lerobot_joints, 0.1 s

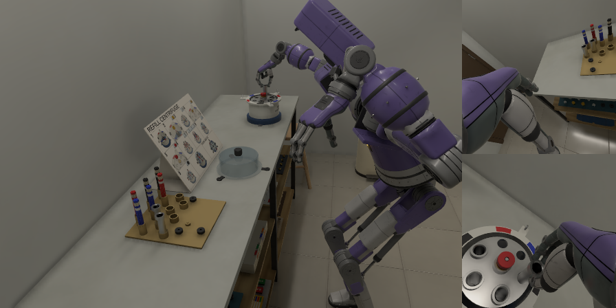R joints -5 79 65 56 83 -76 -29, 344 -740 182, 0 0 -100, 96 -29 0, 22, tips 15 27 124, 24 65 125, 5 65 125, -10 43 56. L joints 138 97 -56 129 90 -109 49, 330 400 340, 0 0 -100, -92 -39 0, 96, tips 15 12 123, 21 -106 124, 4 -106 125, -13 -107 122. Torso joints 368. Base. Camera 515 1168 731, 2 -89 -45, -100 1 -7
{"right_j1.pos": -4.7, "right_j2.pos": 79.2, "right_j3.pos": 65.4, "right_j4.pos": 56.1, "right_j5.pos": 83.3, "right_j6.pos": -75.8, "right_j7.pos": -29.1, "right_grip.pos": 23, "right_thumb_x.pos": 14.5, "right_thumb_y.pos": 27.4, "right_thumb_z.pos": 124.1, "right_index_x.pos": 24.0, "right_index_y.pos": 64.8, "right_index_z.pos": 125.3, "right_middle_x.pos": 5.5, "right_middle_y.pos": 64.8, "right_middle_z.pos": 125.0, "right_ring_x.pos": -9.8, "right_ring_y.pos": 43.0, "right_ring_z.pos": 55.8, "left_j1.pos": 138.0, "left_j2.pos": 97.0, "left_j3.pos": -56.0, "left_j4.pos": 128.8, "left_j5.pos": 90.3, "left_j6.pos": -108.6, "left_j7.pos": 49.3, "left_grip.pos": 100, "left_thumb_x.pos": 15.1, "left_thumb_y.pos": 12.0, "left_thumb_z.pos": 123.1, "left_index_x.pos": 21.1, "left_index_y.pos": -105.7, "left_index_z.pos": 124.2, "left_middle_x.pos": 4.0, "left_middle_y.pos": -106.2, "left_middle_z.pos": 125.3, "left_ring_x.pos": -12.5, "left_ring_y.pos": -106.9, "left_ring_z.pos": 121.5, "t1.pos": 367.7, "forward.pos": 0.0, "left.pos": 0.0, "turn_left.pos": 0.0}

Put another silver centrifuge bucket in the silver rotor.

{"right_j1.pos": -7.9, "right_j2.pos": 77.1, "right_j3.pos": 63.8, "right_j4.pos": 57.4, "right_j5.pos": 85.8, "right_j6.pos": -71.2, "right_j7.pos": -29.6, "right_grip.pos": 8, "right_thumb_x.pos": 16.2, "right_thumb_y.pos": 49.5, "right_thumb_z.pos": 117.1, "right_index_x.pos": 22.2, "right_index_y.pos": 53.6, "right_index_z.pos": 122.2, "right_middle_x.pos": 5.4, "right_middle_y.pos": 54.4, "right_middle_z.pos": 121.1, "right_ring_x.pos": -9.8, "right_ring_y.pos": 43.0, "right_ring_z.pos": 55.7, "left_j1.pos": 137.9, "left_j2.pos": 97.0, "left_j3.pos": -56.1, "left_j4.pos": 128.8, "left_j5.pos": 90.3, "left_j6.pos": -108.5, "left_j7.pos": 49.2, "left_grip.pos": 100, "left_thumb_x.pos": 15.1, "left_thumb_y.pos": 12.0, "left_thumb_z.pos": 123.1, "left_index_x.pos": 21.1, "left_index_y.pos": -105.7, "left_index_z.pos": 124.2, "left_middle_x.pos": 4.0, "left_middle_y.pos": -106.2, "left_middle_z.pos": 125.3, "left_ring_x.pos": -12.5, "left_ring_y.pos": -106.9, "left_ring_z.pos": 121.5, "t1.pos": 367.9, "forward.pos": 0.1, "left.pos": 0.1, "turn_left.pos": 0.0}
